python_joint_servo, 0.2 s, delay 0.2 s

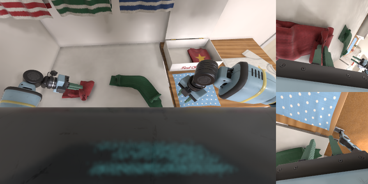R joints 72 55 -74 121 65 -88 121, 379 -243 214, 0 0 -100, -84 -54 -1, 40. L joints 30 42 -7 80 87 -81 10, 467 356 165, 18 -69 -70, 18 -67 72, 6. Torso joints 469. Base. Head 0 62. Camera 136 0 728, 47 0 -88, 0 -100 0
right.servo_j([1.251, 0.954, -1.295, 2.112, 1.132, -1.530, 2.119])
right.gripper.move(0.040)
left.servo_j([0.529, 0.730, -0.115, 1.402, 1.522, -1.412, 0.172])
left.gripper.move(0.006)
torso.move(0.469)
base.move(0.000, 0.000, 0.000)
head.move(0.000, 1.081)

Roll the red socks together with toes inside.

left.servo_j([0.523, 0.737, -0.112, 1.393, 1.514, -1.405, 0.173])
left.gripper.move(0.004)
